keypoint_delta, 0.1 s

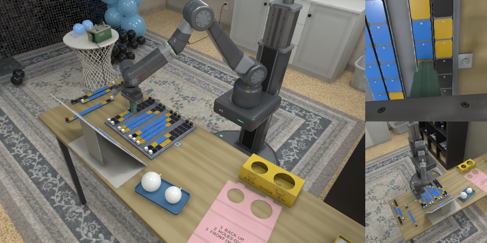R -219 814 1051, 0 100 0, -73 0 69, 0. Base. Camera 841, 1 64 77, 100 -2 0

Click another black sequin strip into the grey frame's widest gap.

R497489506529501474474501526 B500500500
